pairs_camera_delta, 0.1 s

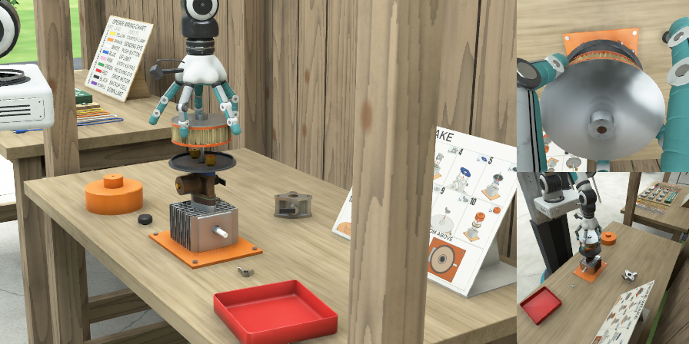R -119 -102 1726, 0 96 28, 45 -25 86, 120, tips 0 -70 147, 100 -33 139, 39 54 147, -39 54 147, -100 -32 140. Base. Camera 1395, 0 -96 -28

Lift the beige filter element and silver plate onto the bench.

position x=+0 y=-32 z=-9 rotation rx=+0.0 ry=-0.1 rz=+0.1 grip=-14 thumb thumb_x=+0 thumb_y=+12 thumb_z=+0 index index_x=-6 index_y=+2 index_z=+4 middle middle_x=-7 middle_y=-9 middle_z=+0 ring ring_x=+7 ring_y=-10 ring_z=+0 little little_x=+1 little_y=+0 little_z=+0 | base forward=+0 left=+0 turn_left=+0.0
